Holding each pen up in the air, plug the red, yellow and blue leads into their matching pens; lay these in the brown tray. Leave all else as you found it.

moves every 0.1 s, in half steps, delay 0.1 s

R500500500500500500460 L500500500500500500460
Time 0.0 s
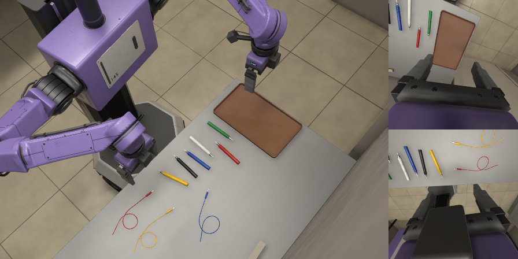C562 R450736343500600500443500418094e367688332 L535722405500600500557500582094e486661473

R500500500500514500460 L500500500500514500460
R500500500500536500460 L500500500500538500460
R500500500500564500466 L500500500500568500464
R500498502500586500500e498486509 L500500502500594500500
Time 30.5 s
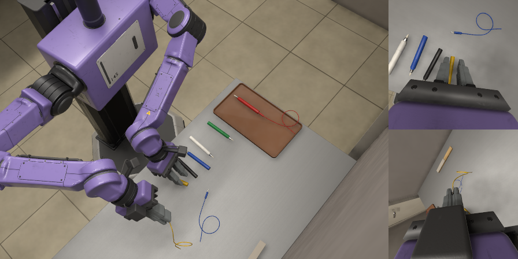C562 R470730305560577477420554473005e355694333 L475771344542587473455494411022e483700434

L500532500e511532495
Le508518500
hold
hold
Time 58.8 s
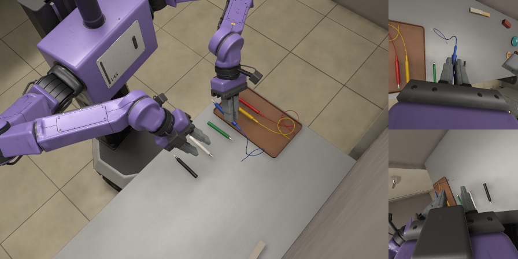C562 R492719349563577492428554456036e375679336 L517731378512584448426472439011e523705487

Re495508495 L578502554526480470500
L571500550522482472500
L561500542519486477500
L543498529513490483500e499494504
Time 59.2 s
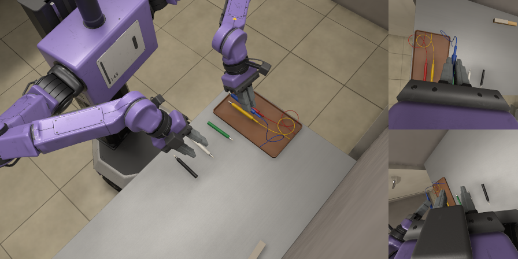C562 R491719348563577492428554456036e375680335 L530731387531587462430494429011e521700490

L529498518510494490500e500498500
L514500509
hold
hold
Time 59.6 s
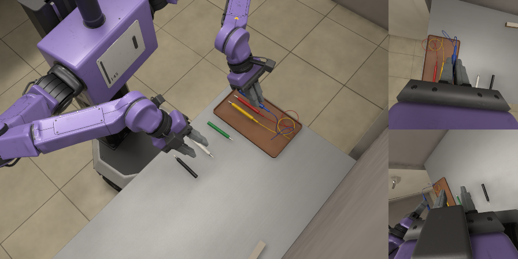C562 R491719349563577492428554456036e375680335 L534731389536587466432500427011e521700489

hold
hold
hold
hold
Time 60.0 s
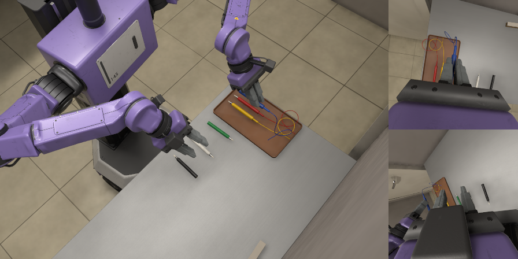C562 R491719349563577492428554456036e375680335 L534731389536587466432500427011e521700489

hold
hold
hold
hold
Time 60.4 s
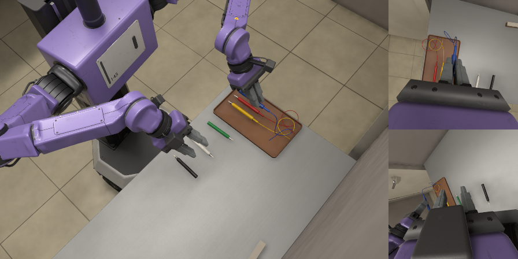C562 R491719349563577492428554456036e375680335 L534731389536587466432500427011e521700489

hold
hold
hold
L498508502
L498522502
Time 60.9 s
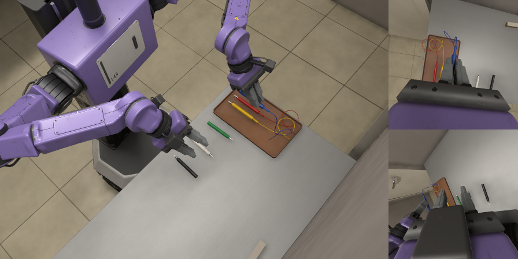C562 R491719349563577492428554456036e375680335 L534732389536587466432500427011e521700490

L495546505
L490566508
L481588517e511538520
L476602522e511546522
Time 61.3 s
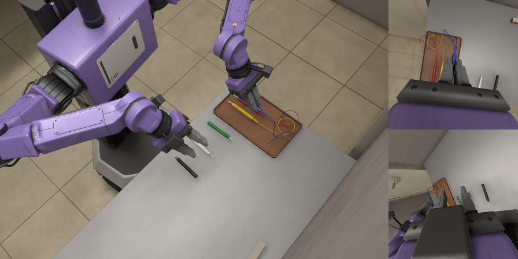C562 R491719348563577492428554456036e375680335 L532744391536587466432500427011e523704492

L471612527e510546524
L469610527e508542525
L473604525500500500500e506542517
L478592519e505540513
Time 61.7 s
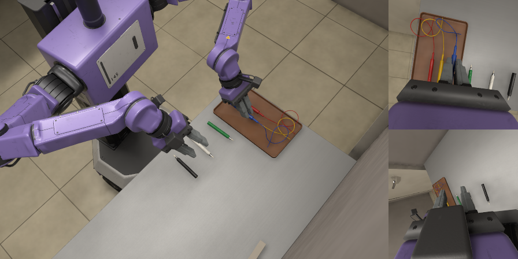C562 R491719349563577492428554456036e375680335 L527763395537587466432500427011e524712496

L484574512e503534505
L492556508
L497536503
L498520502
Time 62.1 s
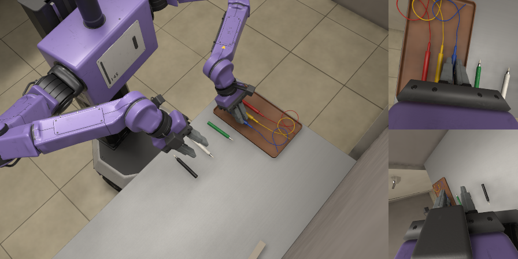C562 R491719349563577492428554456036e375680335 L525772397536587466432500427011e525717497

hold
L500502500
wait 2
L500500500500500500511
hold
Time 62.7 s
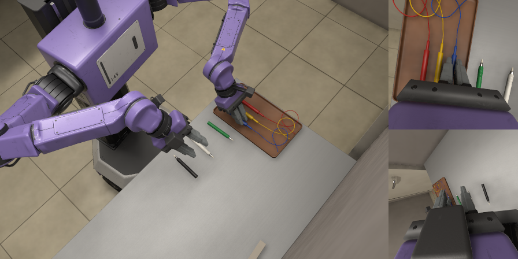C562 R491719349563577492428554456036e375680335 L525773397536587466432500427016e525717497

hold
L500500500
L500496500
L500490500
L500474500
